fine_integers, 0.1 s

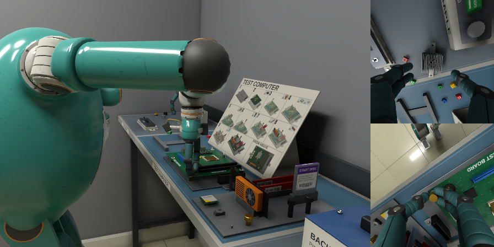R 359 -190 895, 0 -1 -100, 52 86 -1, 10, tips 0 -14 146, 12 11 147, -12 14 148. L 554 397 938, -1 1 -100, 94 -33 -1, 75, tips 0 47 145, 12 -46 146, -12 -46 147. Base. Camera 45 -966 1223, 35 91 -23, 94 -35 2
35855,-19023,89467,8394,30245,-132,1019,0,-1449,14604,1152,1132,14725,-1152,1428,14751,55441,39671,93820,-25561,-18059,7,7538,0,4668,14549,1152,-4601,14649,-1151,-4558,14696,0,0,0

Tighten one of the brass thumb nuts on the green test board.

35836,-19042,89438,8398,30247,-136,0,0,-769,14308,1151,600,14522,-1152,553,14445,55438,39667,93822,-25559,-18059,7,7583,0,4653,14544,1152,-4539,14688,-1152,-4548,14694,-5,-6,0
